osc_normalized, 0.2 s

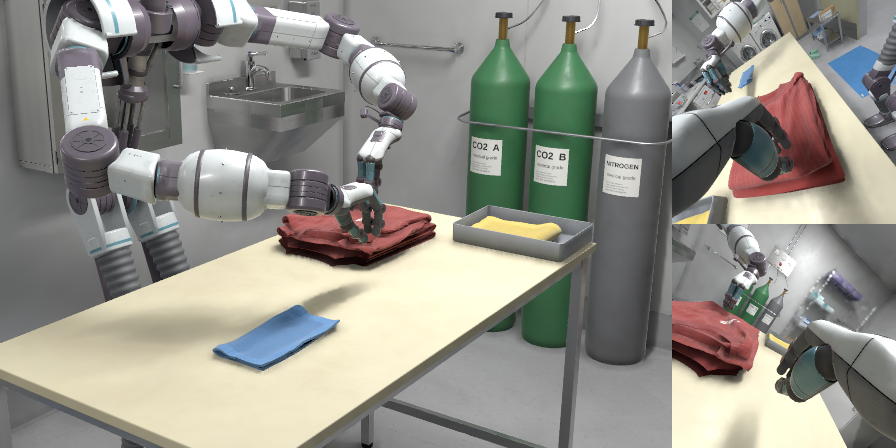R 744 -44 127, 5 49 -87, 9 86 49, 6, tips 21 44 153, 29 72 154, 6 71 155. L 508 332 103, -1 0 -100, -17 99 0, 14, tips 21 -40 153, 30 -75 155, 6 -75 155. Base. Camera 1875 -1728 764, -56 78 -29, 81 58 0

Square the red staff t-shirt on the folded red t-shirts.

[0.000, 0.000, 0.000, 0.000, 0.000, 0.000, 0.89, 0.000, 0.000, 0.000, 0.000, 0.000, 0.000, 0.000, 0.000, 0.000, 0.064, -0.042, 0.055, 0.000, 0.000, 0.000, 0.75, 0.000, 0.000, 0.000, 0.000, 0.000, 0.000, 0.000, 0.000, 0.000, 0.000, 0.000, 0.000]
